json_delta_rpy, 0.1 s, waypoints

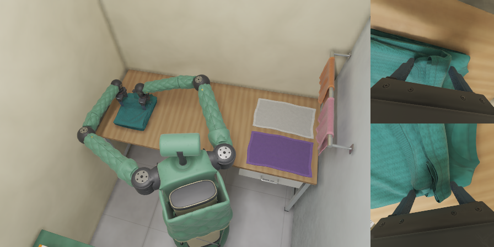R 865 134 912, 4 -3 -100, 85 -52 5, 88. L 967 305 913, 4 -2 -100, 85 -52 4, 87. Base. Camera -567 40 2698, 54 -7 -84, -28 -96 -10

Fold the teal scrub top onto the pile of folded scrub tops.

{"right": {"position": {"x": -7.0, "y": 10.7, "z": 4.9}, "rotation": {"roll": -1.6, "pitch": -2.7, "yaw": 0.0}, "grip": 0.99}, "left": {"position": {"x": -11.4, "y": 3.3, "z": 4.2}, "rotation": {"roll": -2.0, "pitch": -3.1, "yaw": 0.1}, "grip": 0.99}, "base": {"forward": -0.1, "left": 0.0, "turn_left": 0.0}}
